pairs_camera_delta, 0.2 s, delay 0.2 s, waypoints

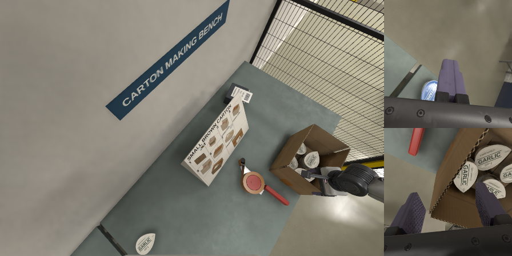R 504 220 646, 1 36 93, 4 -93 36, 75. L 83 780 414, 58 66 47, -14 65 -74, 0. Base. Head 0 69. Camera 1766, 0 -36 -93

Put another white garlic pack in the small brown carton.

R: position x=-81 y=+83 z=-12 rotation rx=-0.3 ry=-3.4 rz=-7.1 | L: position x=-1 y=+0 z=+0 grip=+1 | base forward=+0 left=+0 turn_left=+0.0 | head pan=-0.5 tilt=+0.0
